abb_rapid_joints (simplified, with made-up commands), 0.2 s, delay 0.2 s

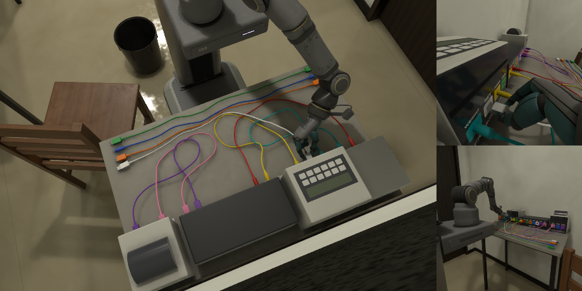R joints -18 61 14 77 101 -64 5, 606 114 55, 65 -3 -76, -5 -100 -1, 3, tips 12 28 104, 13 51 105, 6 38 53. Torso joints 576. Base. Camera 815 -197 974, -34 8 -94, 37 93 -5
MoveAbsJ [-18.3,61.2,14.2,77.5,100.5,-63.9,5.0], v10, fine, tool0;
g_MoveTo 3.3;
Set_thumb [11.7,28.5,104.0];
Set_index [13.1,51.2,105.3];
Set_middle [5.8,37.5,52.5];
Set_torso [575.9];
Set_base [0.0,0.0,0.0];

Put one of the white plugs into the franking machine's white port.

MoveAbsJ [-18.8,65.2,14.6,69.7,102.7,-66.9,2.4], v200, fine, tool0;
g_MoveTo 0.0;
Set_thumb [19.4,65.9,81.5];
Set_index [21.8,14.3,80.9];
Set_middle [5.8,37.6,52.9];
Set_base [0.1,0.1,0.0];
